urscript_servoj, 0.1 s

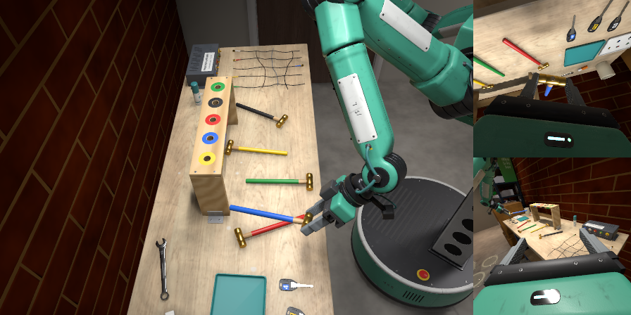R joints 45 19 -16 92 -75 76 -49, 644 -74 252, 3 100 -7, 100 -3 3, 110. L joints 133 23 91 136 115 69 22, 190 674 156, 45 48 -75, -37 87 33, 54. Torso joints 623. Camera -24 1051 906, 49 -42 -77, -74 -67 -10
servoj([0.7847, 0.3349, -0.2807, 1.5996, -1.3076, 1.3183, -0.8623]) # right
rq_move(0) # right
servoj([2.3193, 0.3929, 1.5963, 2.3796, 2.0125, 1.2084, 0.3859]) # left
rq_move(129) # left
set_torso([0.623])

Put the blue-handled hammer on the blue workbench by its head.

servoj([2.3284, 0.4767, 1.6841, 2.3648, 2.0978, 1.1540, 0.5199]) # left
rq_move(162) # left
